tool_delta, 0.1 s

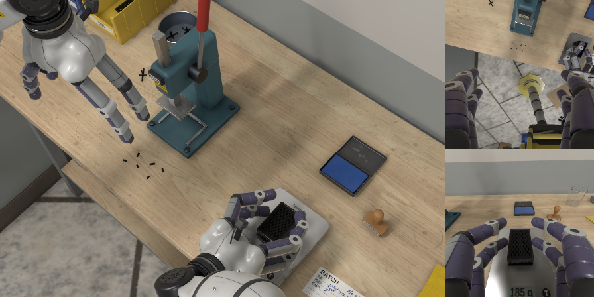R 16 1371 645, 62 40 68, 74 0 -67, 59, tips 29 -44 235, 29 41 234, -29 46 235, -29 -45 235. L -370 1054 769, 0 100 0, 87 0 -50, 202, tips 29 117 235, 29 -117 235, -29 -117 235, -29 117 235. Camera 2364, -7 85 52, 100 9 0

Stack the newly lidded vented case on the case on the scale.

R500500500500500500516t500493500i500509501m500505500r500494500 L500500500
